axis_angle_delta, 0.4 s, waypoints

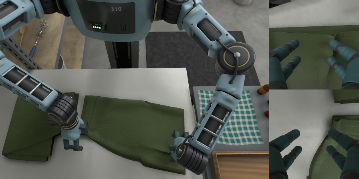R 522 -87 82, 27 0 -96, -96 2 -27, 50, tips 18 -33 131, 19 33 131, -19 33 131, -19 -33 131. L 501 311 48, -28 2 -96, 96 -8 -28, 54, tips 19 35 131, 19 -35 131, -19 -35 131, -19 36 131. Base. Camera 598 148 790, -41 -5 -91, -10 99 0

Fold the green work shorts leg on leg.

right position: 0.0 0.0 0.0; rotation: -1.00 -0.06 0.07 0.1; gripper: 5.0; thumb: 0.0 0.0 0.0; index: 0.0 -0.1 0.0; middle: 0.0 0.0 0.0; ring: 0.0 -0.1 0.0
left position: 0.0 0.0 -2.2; thumb: 0.0 0.0 0.0; index: 0.0 0.0 0.0; middle: 0.0 0.0 0.0; ring: 0.0 0.0 0.0
base: 0.0 0.0 0.0
